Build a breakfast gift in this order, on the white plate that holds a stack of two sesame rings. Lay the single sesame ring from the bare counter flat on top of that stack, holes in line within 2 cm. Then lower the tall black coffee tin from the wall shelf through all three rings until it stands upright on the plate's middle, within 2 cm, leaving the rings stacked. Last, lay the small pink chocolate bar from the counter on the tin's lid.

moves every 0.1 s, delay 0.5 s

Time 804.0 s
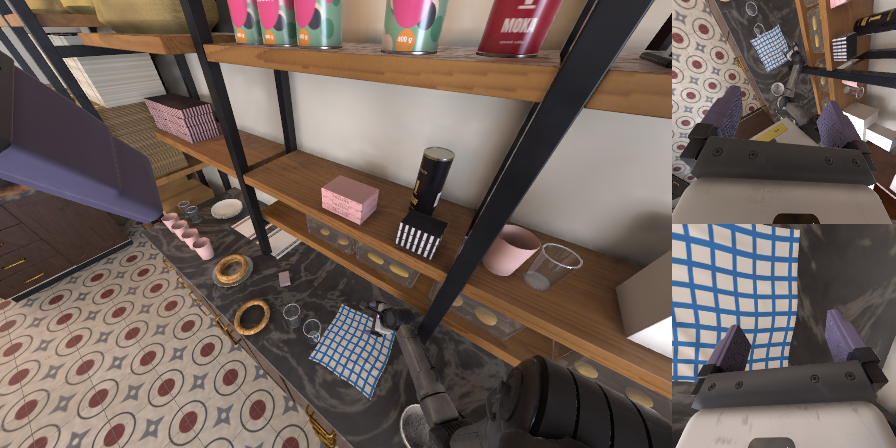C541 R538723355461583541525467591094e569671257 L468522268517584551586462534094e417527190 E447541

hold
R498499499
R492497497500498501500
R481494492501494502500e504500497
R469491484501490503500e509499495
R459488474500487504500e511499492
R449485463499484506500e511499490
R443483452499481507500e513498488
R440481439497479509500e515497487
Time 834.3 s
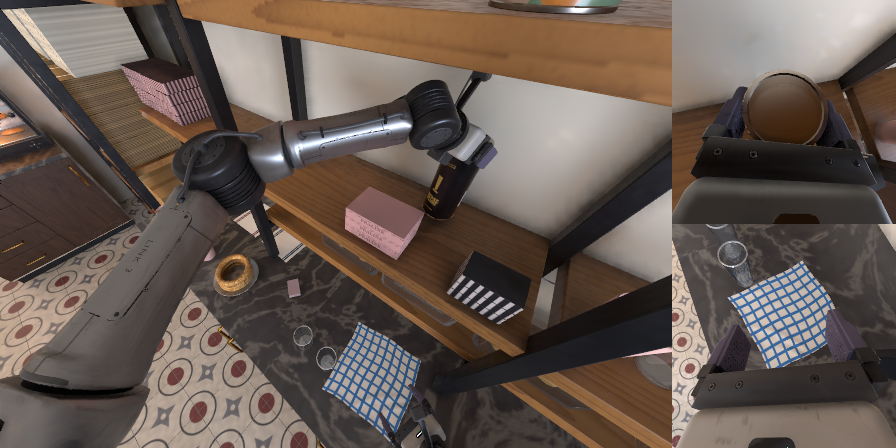C549 R542690259463559572582483555094e527662150 L568562357573554542550500413078e458552321 E529549

L449501527500495499500e461505500
L447500520500495499500
L445499508500494500500
L444497497500493500500
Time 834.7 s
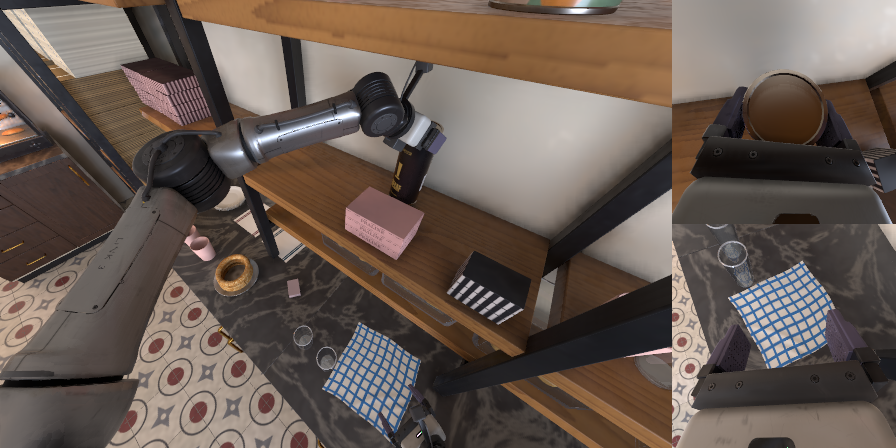C549 R542690259463559572582483555094e527662150 L548562372570554547556500417078e442553323 E529549

L444496489500493500500
L444497486500494500500
L445497484500494500500
L445497484500493500500
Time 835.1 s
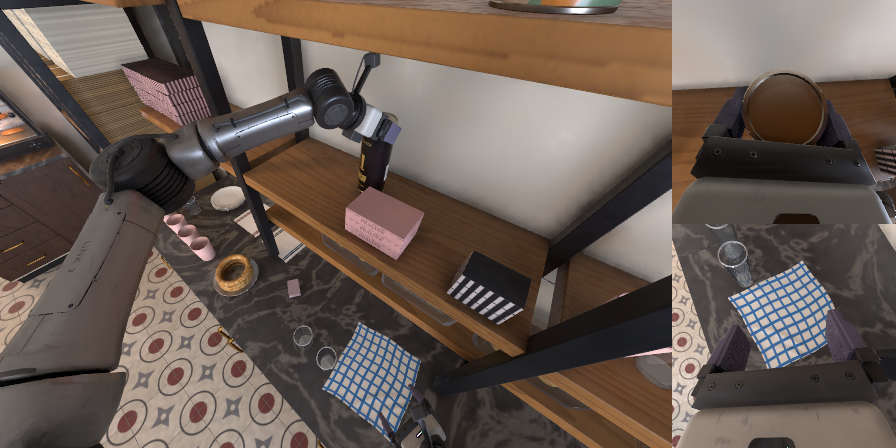C549 R542690259463559572582483555094e527662150 L526563382567553552562500421078e425556324 E529549

L445496483500493500500e453502476
L445497482500494500500
L445499483500494500500
L445501484500493500500
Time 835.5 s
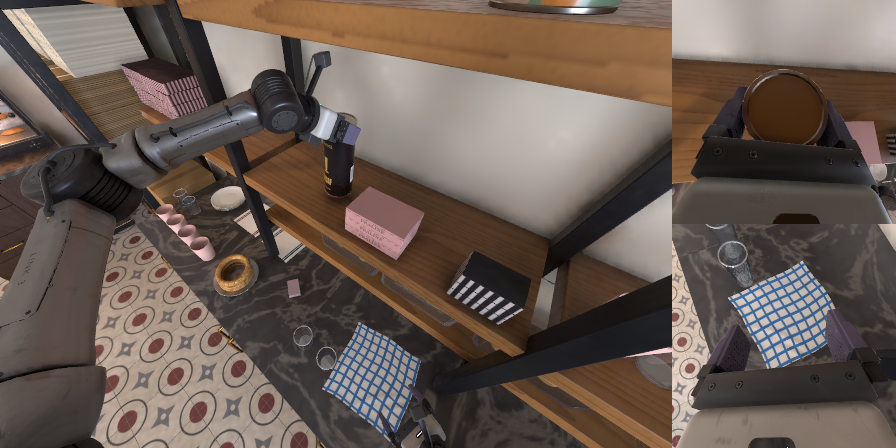C549 R542690259463559572582483555094e527662150 L502562377561553559569500428078e404557319 E529549

L445506486500492500500
L446513488500491500500
L448522492500491500500
L450529495500490500500
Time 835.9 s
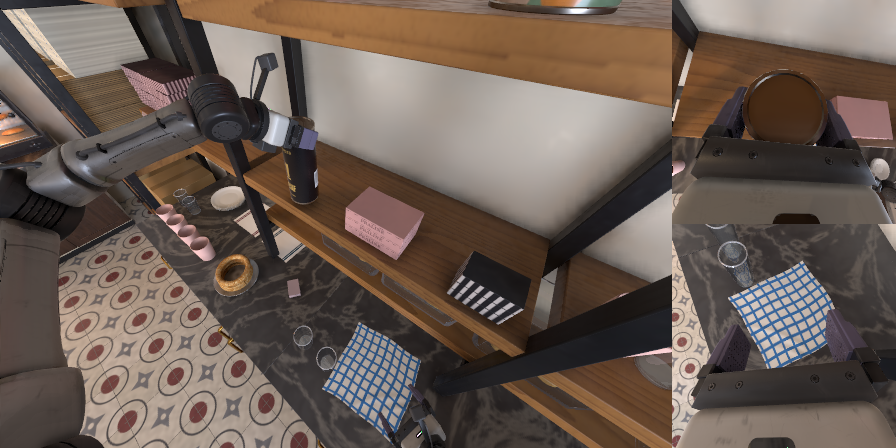C549 R542690259463559572582483555094e527662150 L475561369554553565577500436078e379560306 E529549

L455536499500490500500
L460541502500490500500
L465545505500490500500
L468547507499490500500
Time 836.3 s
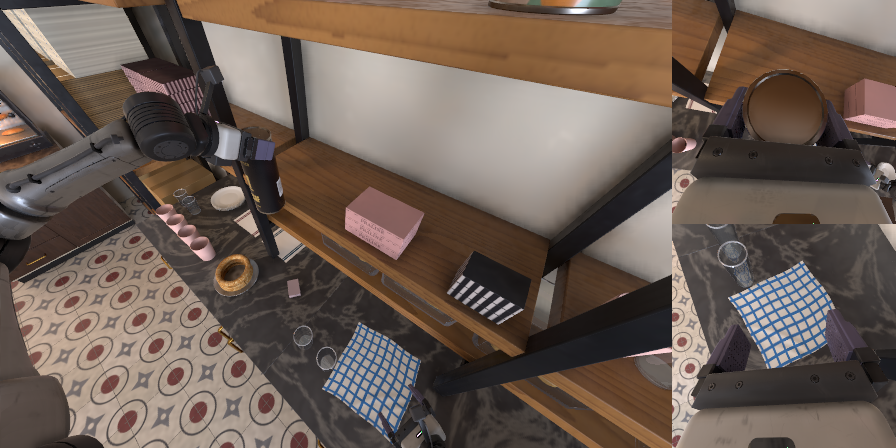C549 R542690259463559572582483555094e527662150 L455565364547553571583500445078e367564295 E529549

L471548508499490500500
L471548508500491500500
L471549508500491501500
Re500500501 L471549508499490501500e498506497
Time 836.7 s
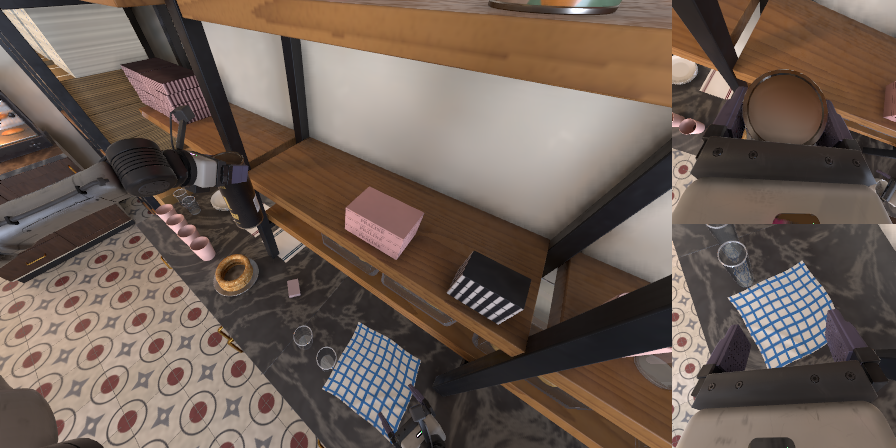C549 R542690259463559572582483555094e527662150 L437581364536553577591500457078e356571281 E529549

L471549508499490500500
L471548508500490500500
L471549508500490500500
L472549508500490500500
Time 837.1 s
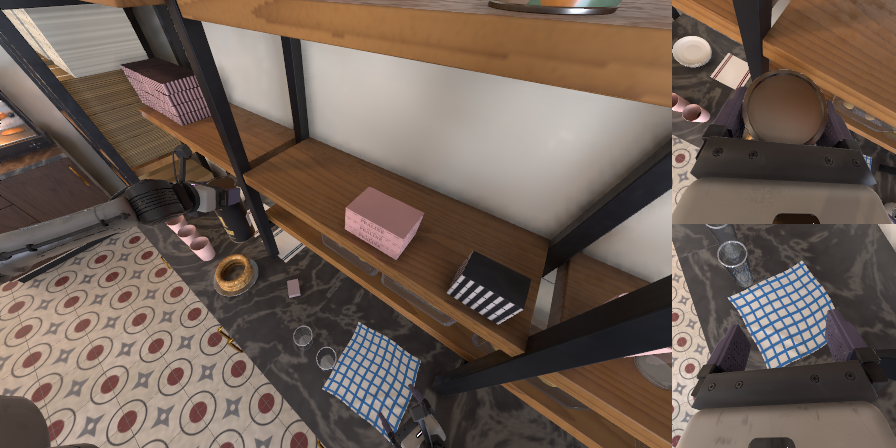C549 R542690259463559572582483555094e527662150 L422605368524553582596500472078e352573274 E529549

L471549507499490500500
L471549507499491500500
L471548508500491501500
L471548508500490501500
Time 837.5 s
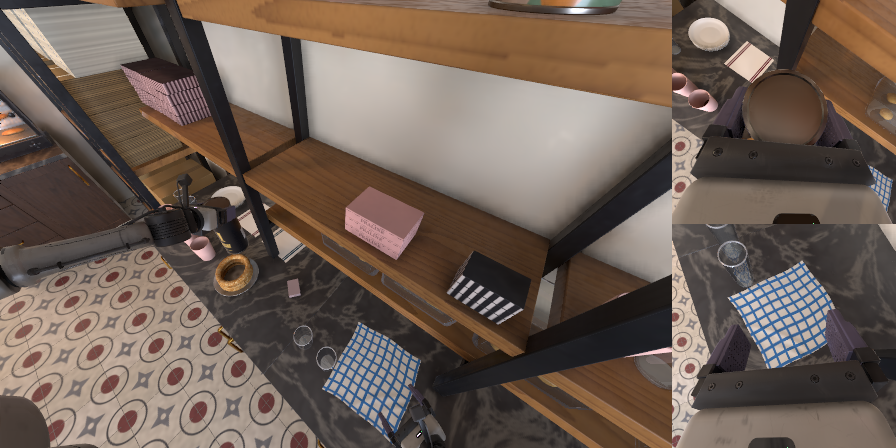C549 R542690259463559572582483555094e526662151 L412624371513553584599500485078e352574275 E529549

L473545507500490500500
L476541507500491500500
L481531505499493500500
L487520503499495500500
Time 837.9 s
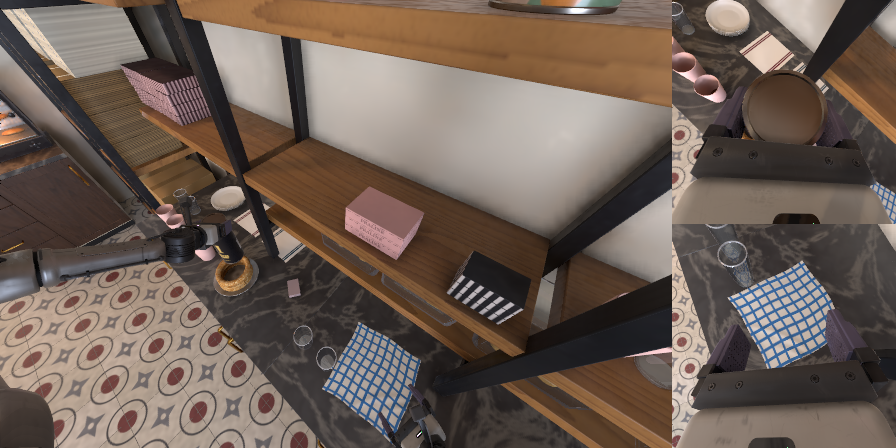C549 R542690259463559572582483555094e526662151 L398648375500553585600500500078e357577282 E529549

L493509502
L498502501
hold
hold
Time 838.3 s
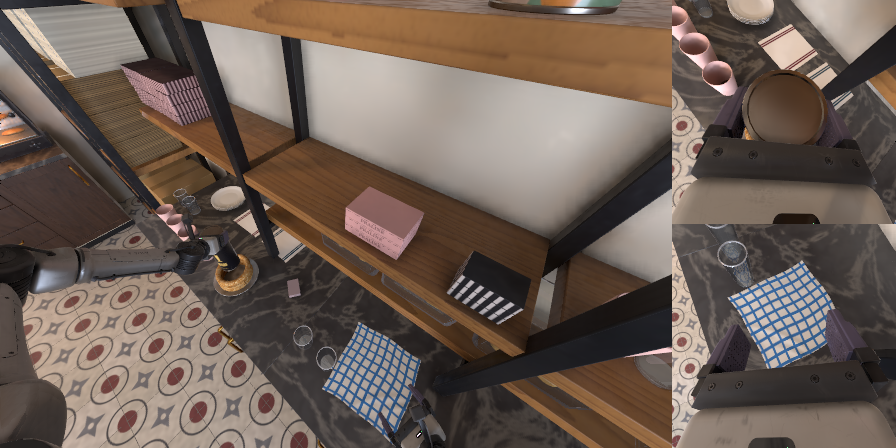C549 R542690259464559572582483555094e526662151 L388665377490553584599500512078e363581291 E529549

hold
hold
L501507500501500500500
L501515500
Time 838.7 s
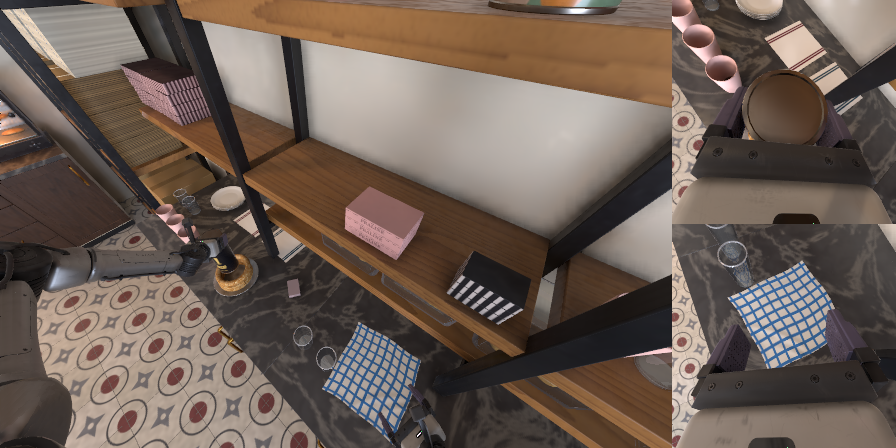C549 R542690259463559572582483555094e526662150 L386668378488553584599500514078e364582292 E529549

L501521499
L500522500
L499523500
L500523500
L500523500
L500522500
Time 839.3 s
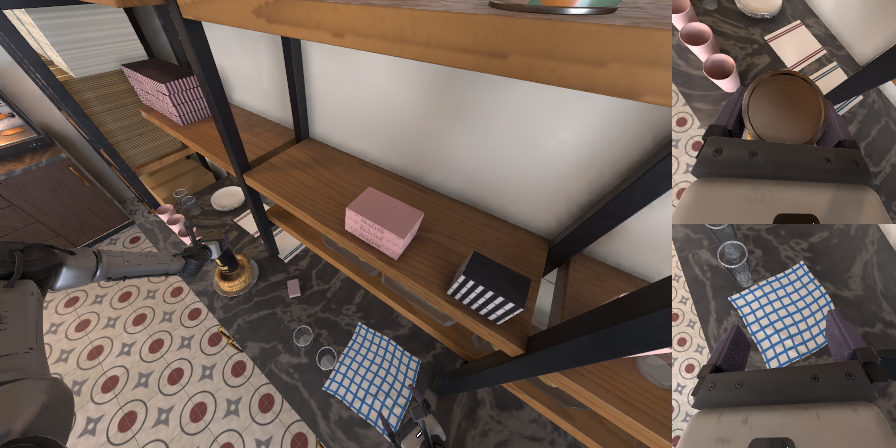C549 R542690259463559572582483555094e526662150 L386673378488553584599500514078e367585295 E529549

L500521500e514514509
L499518500
L500513500
L499509499
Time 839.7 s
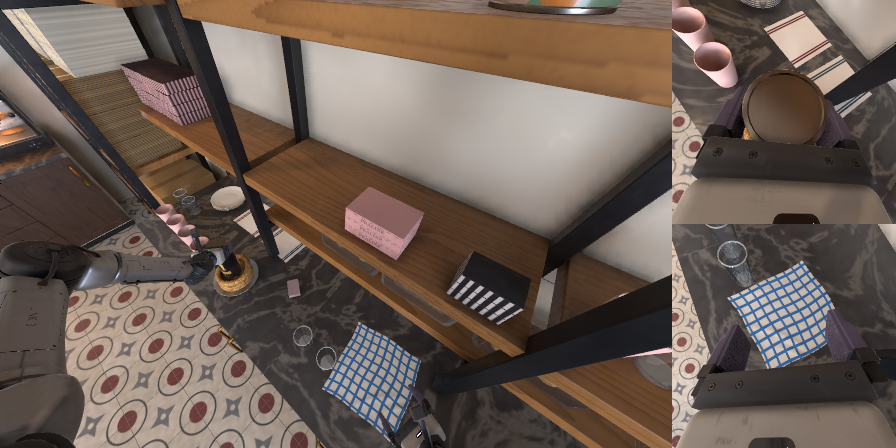C549 R542690259463559572582483555094e526662151 L386682378488553584599500514078e371590297 E529549

hold
hold
hold
L500500500500500501516
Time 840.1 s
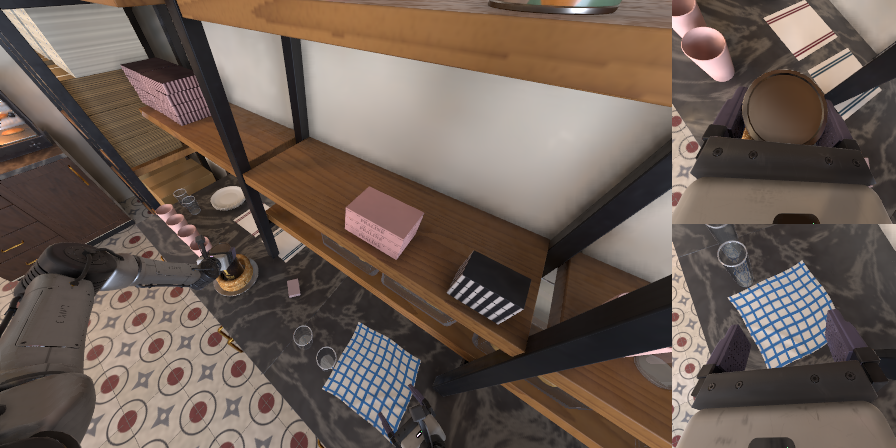C549 R542690259463559572582483555094e526662151 L386692378488553584599500514078e377597301 E529549

hold
hold
L499501500500500500500
L500501500
hold
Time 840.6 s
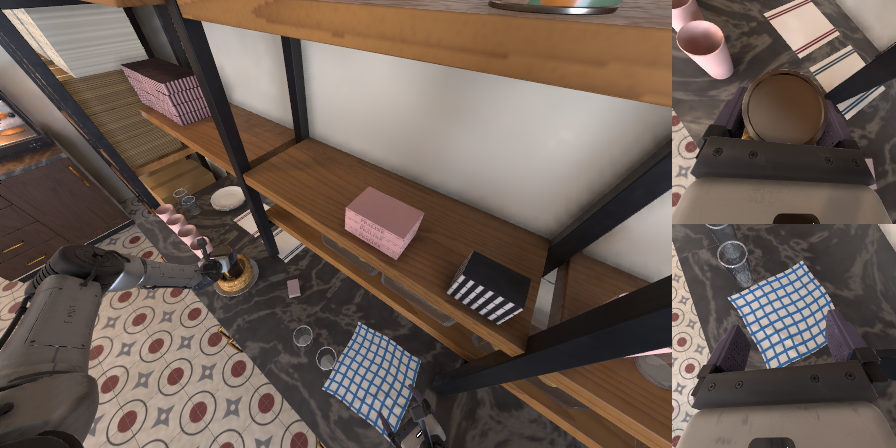C549 R542690259463559572582483555094e526662150 L386693378488553584599500515078e378598301 E529549

L500499499
L501494492
L502488484
L504483477
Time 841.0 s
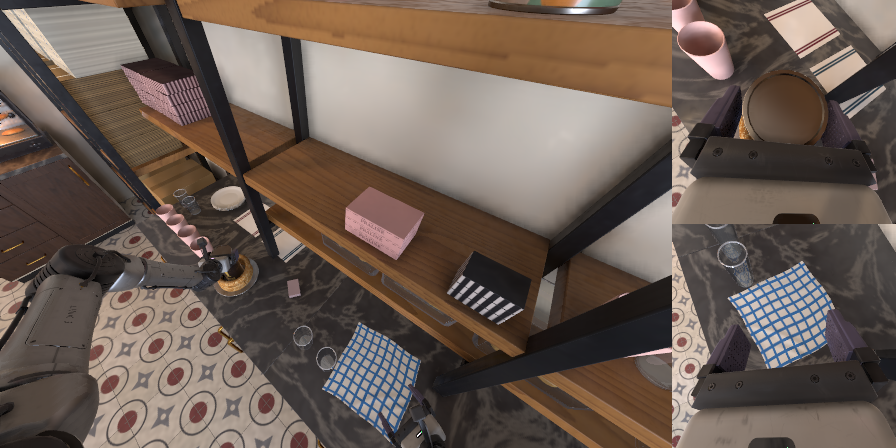C549 R542690259463559572582483555094e526662150 L386693378488553584599500514094e378598301 E529549

L507482473
L515486471499500500500
L524492472498499500500
L537502476497498500500
L545511479497498500500e517510514
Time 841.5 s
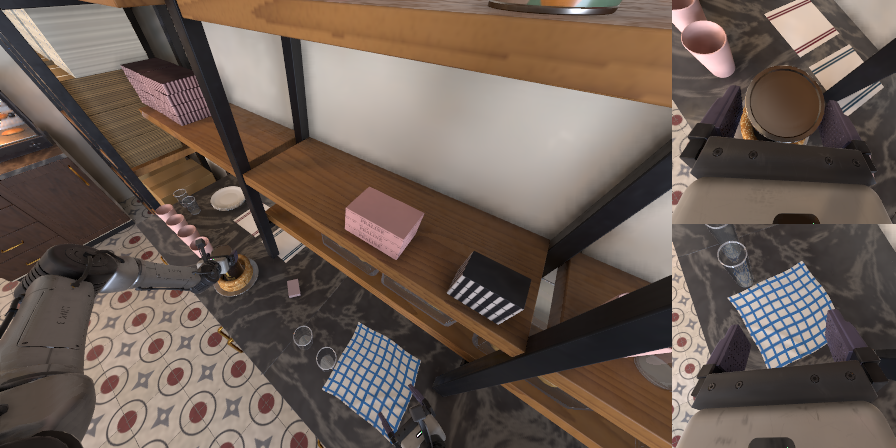C549 R542690259463559572582483555094e526662150 L387691374488553584599500515094e375595299 E529549

L550518483497498499500e527517520
L549521488498498499500
L548525491497498499500
L548526492497498500500
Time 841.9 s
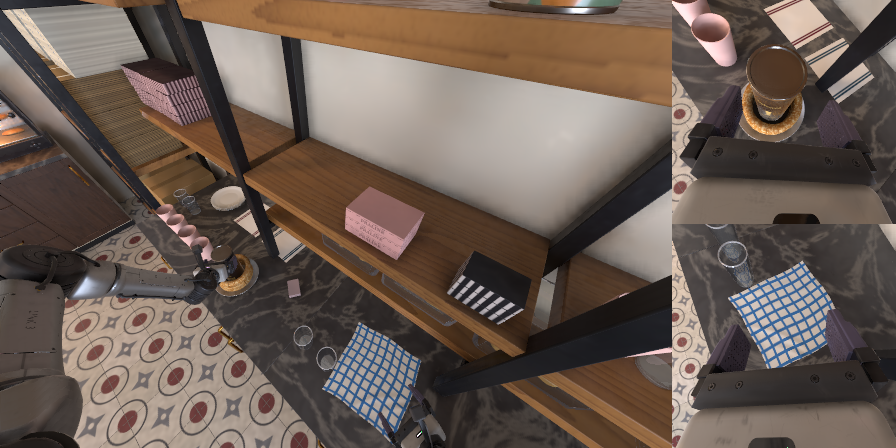C549 R542690259463559572582483555094e527662150 L395685361486554583599501516094e370590296 E529549

L548526493497498500500
L548527494497498499500e542525513
L547527494496498499500
L547526495496498499500
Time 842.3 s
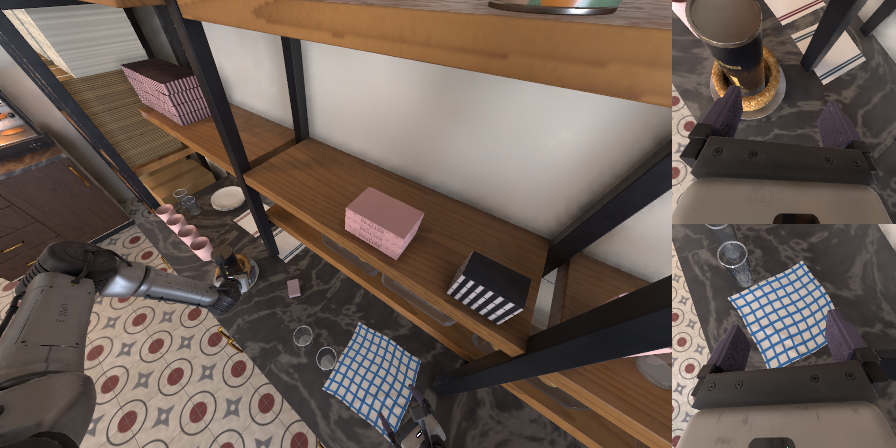C549 R542690259463559572582483555094e526662150 L413691355485557581598500518094e378596302 E529549

L544525495496498499500
L539523495497498499500
L530517497498499499500
L520511497498499500500
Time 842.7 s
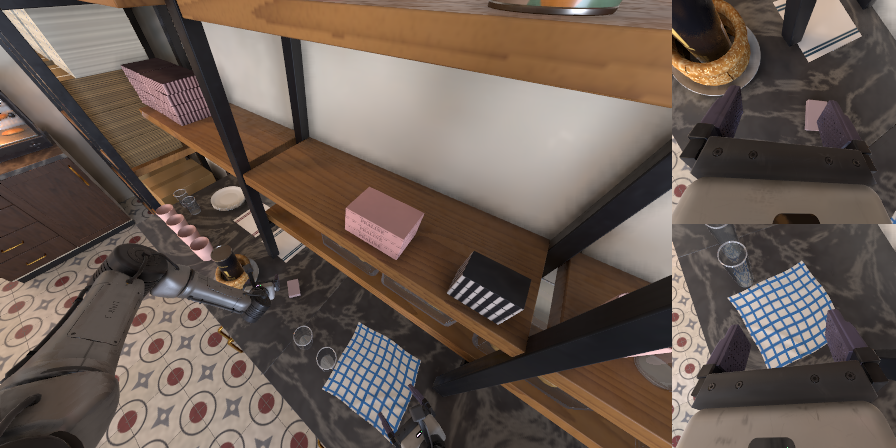C549 R542690259463559572582483555094e526661150 L436704352483562577598500522094e400610309 E529549

L509505499
hold
hold
hold
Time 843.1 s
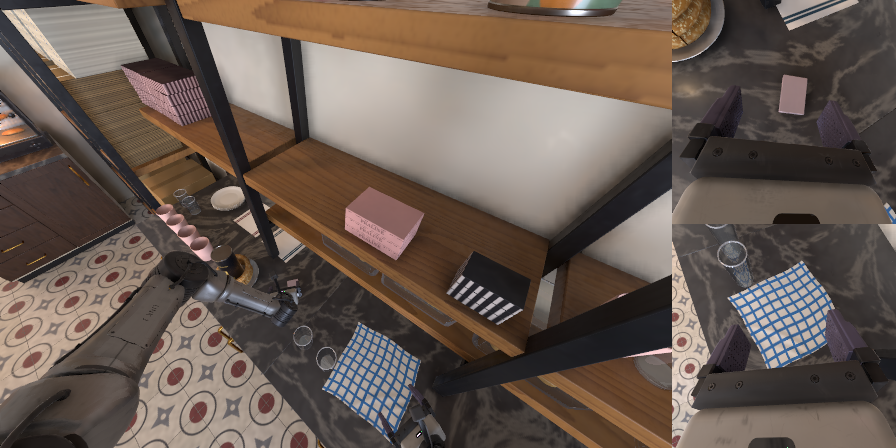C549 R542690259463559572582483555094e526662150 L452714350481565574597500524094e412618310 E529549

hold
L498507508500500499469
L495515517
L494522523
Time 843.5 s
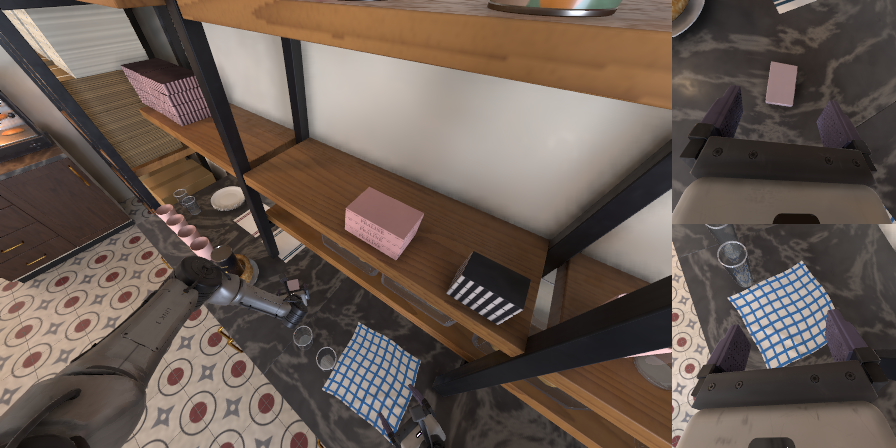C549 R542690259463559572582483555094e526662150 L457717349481566572597501525094e417621309 E529549

L494525524500501500500e518513494
L495524520
L496520514500501499500
L498517508
L499514506
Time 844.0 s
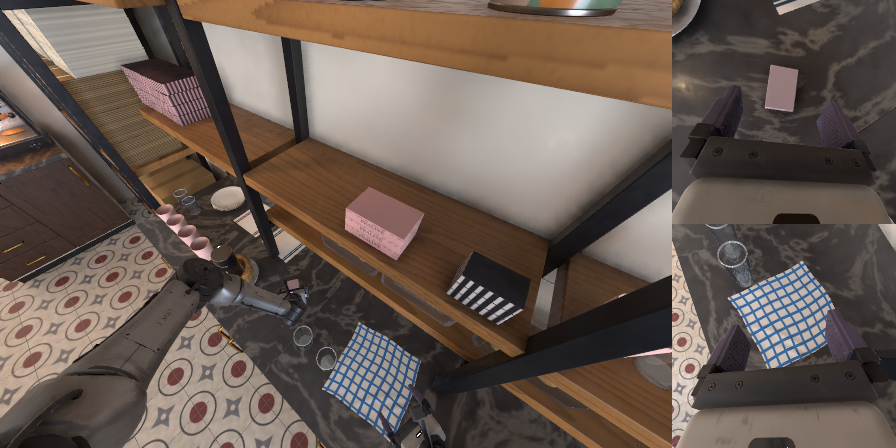C549 R542690259463559572582483555094e526662150 L456720353481567572597500525090e418623309 E529549

L500508503
hold
L499500500
hold
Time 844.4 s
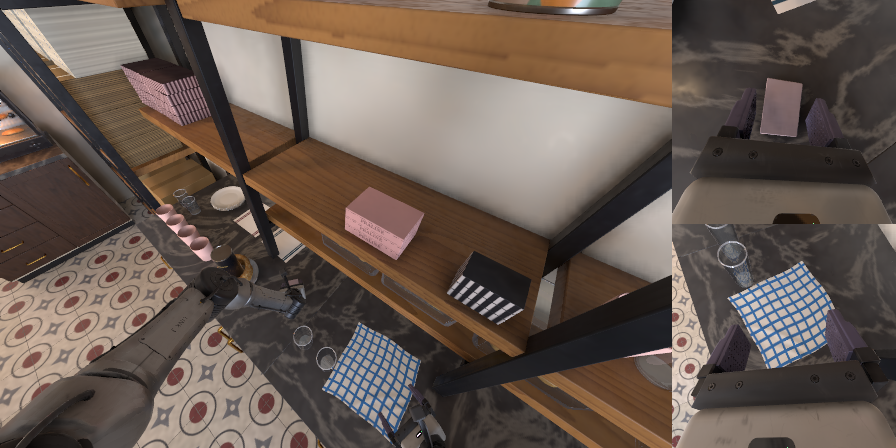C549 R542690259463559572582483555094e526662150 L454730361482567572597500524063e426629306 E529549

L500500500500500500497
hold
L500500500500500500496
L500500500500500500497
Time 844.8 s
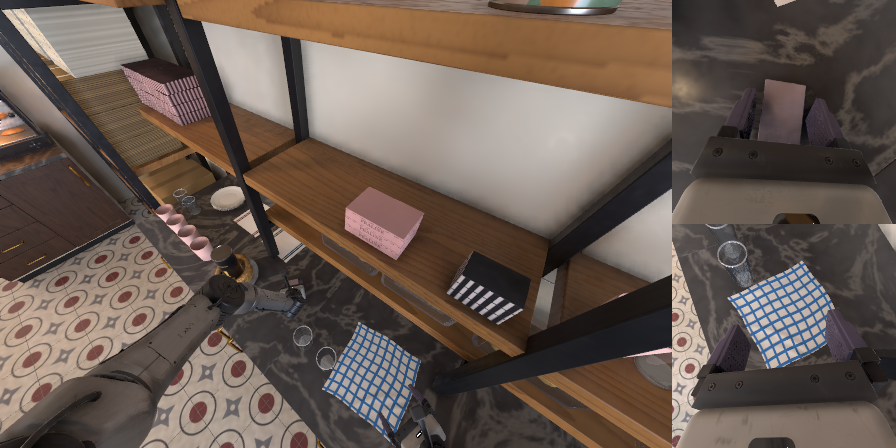C549 R542690259463559572582483555094e526662151 L454733363483567572597499524063e429632303 E529549

hold
L500500500500500500497
hold
L500500500500500500497
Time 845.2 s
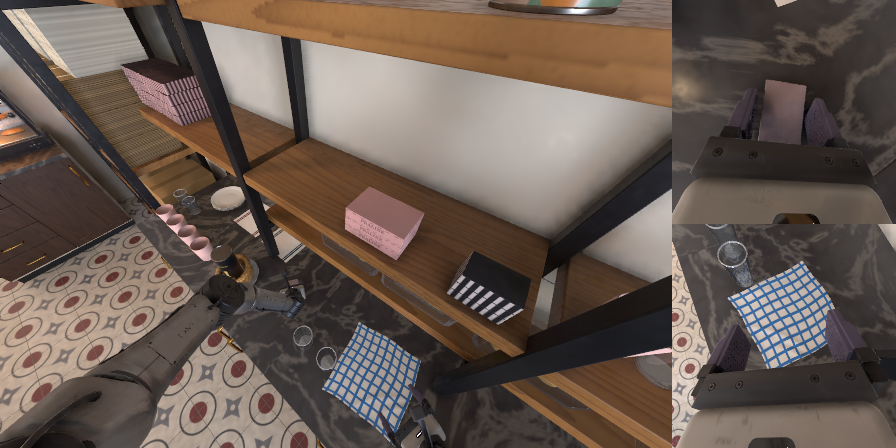C549 R542690259463559572582483555094e526662150 L454733363483567572597499524059e429632303 E529549

hold
L500500500500500500497
hold
hold
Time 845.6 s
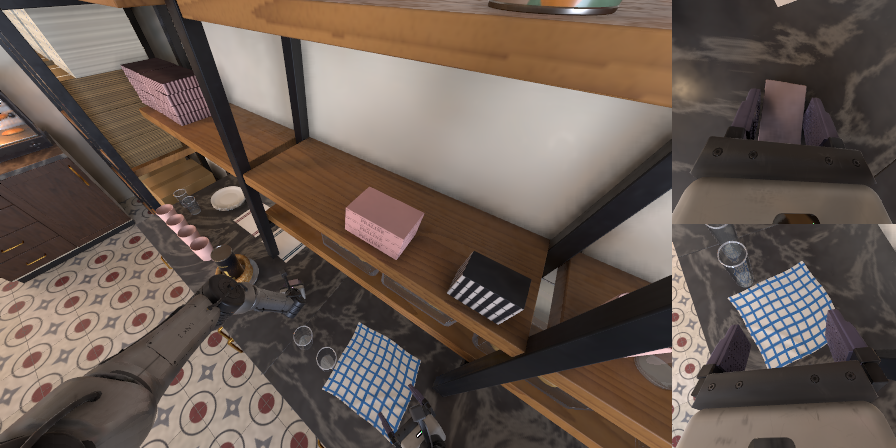C549 R542690259463559572582483555094e526662150 L454733363483567572597499524054e429632303 E529549

L500498499
L500490496499500501500
L500480494
L495468495
L488460496500499500500
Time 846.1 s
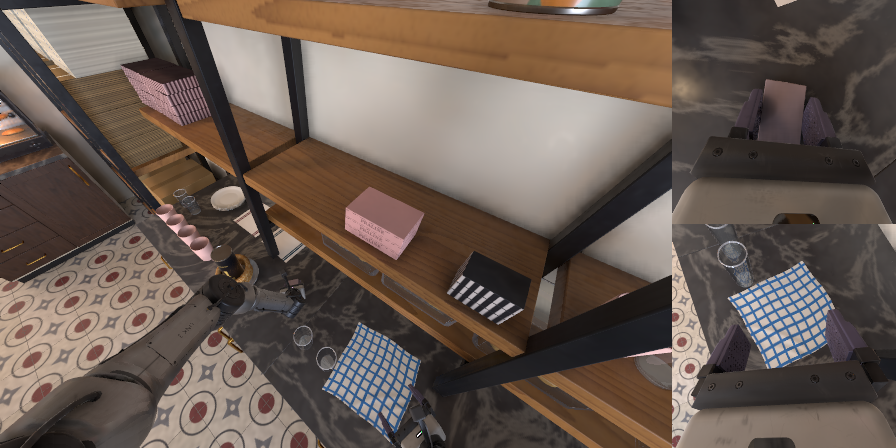C549 R542690259463559572582483555094e526662150 L454733363483567572597499524050e429632303 E529549

L481453500e463462515
L477451503e461460512
L472451505e459460507
L467454505
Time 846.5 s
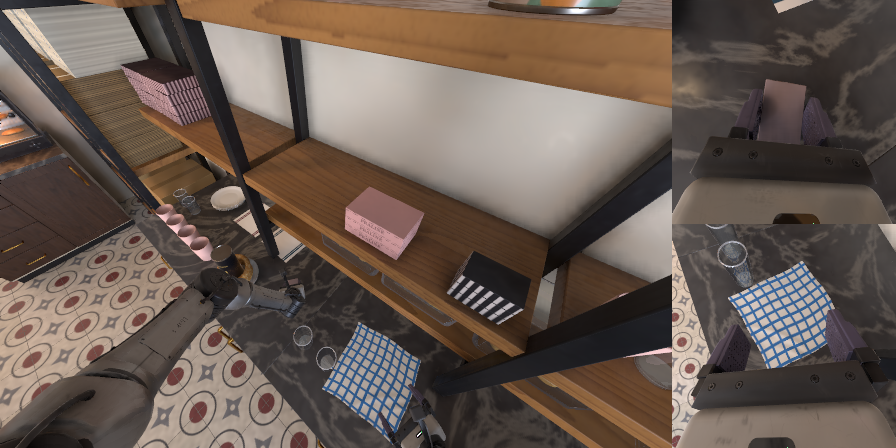C549 R542690259463559572582483555094e526662150 L453726361482567572597500524050e422626307 E529549

L464456507
L463458509
L461460510
L458463512
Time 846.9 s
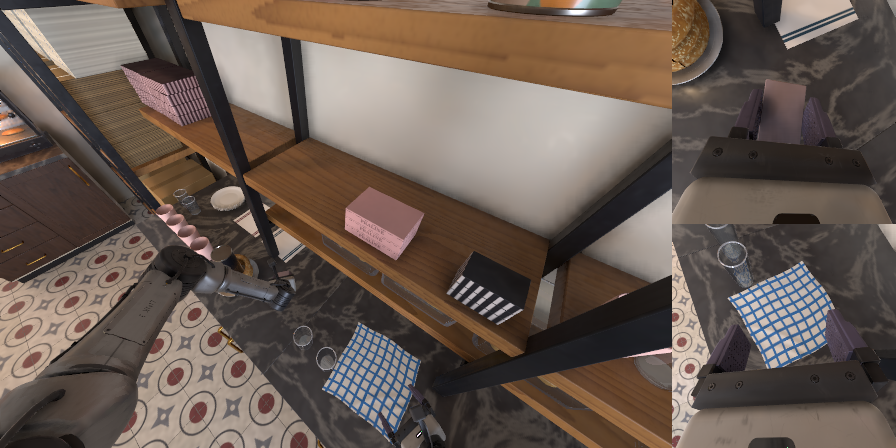C549 R542690259463559572582483555094e526662150 L445708361482567572597500525050e410614312 E529549

L455469513500499500500
L452475514
L450482516
L448487517
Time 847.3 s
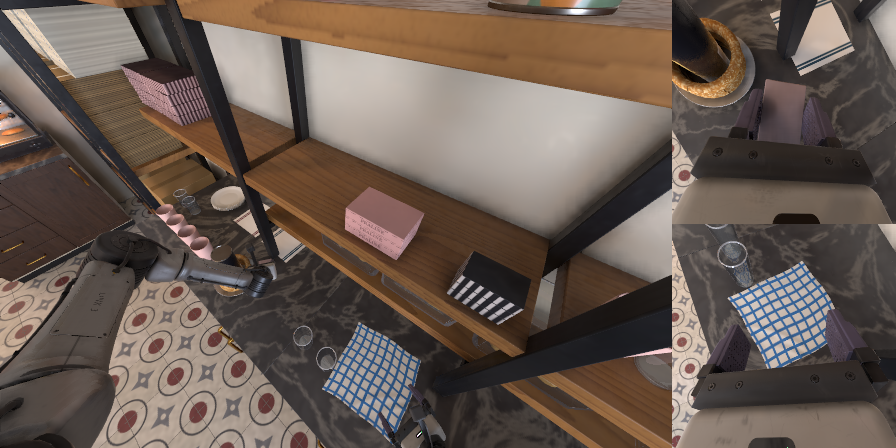C549 R542690259463559572582483555094e526662150 L430689364482567572597500525050e391598310 E529549

L450492516500499500500
L455497515e490493491
L466500512e496496497
L477500508
